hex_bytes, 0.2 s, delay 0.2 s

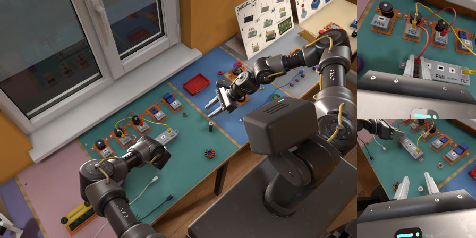R 86 969 692, -70 70 -14, -20 -1 98, 40. L -219 1077 572, -46 69 55, 76 -1 64, 13. Base. Camera 1130, -4 83 56, 100 5 0

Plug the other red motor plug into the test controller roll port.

800800800800800800A357D080682E800800800FFF800800800
